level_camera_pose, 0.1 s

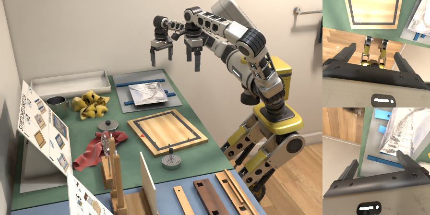R -21 775 2001, 0 100 0, -73 0 -68, 110. L 114 638 1607, 0 100 0, -22 0 98, 110. Base. Camera 933, -2 47 89, 100 3 0
R495694750500600500427500432110 L529659652500600500478500598110 B500500500

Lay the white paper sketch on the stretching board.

R494694750500600500426500432110 L528660652500600500477500597110
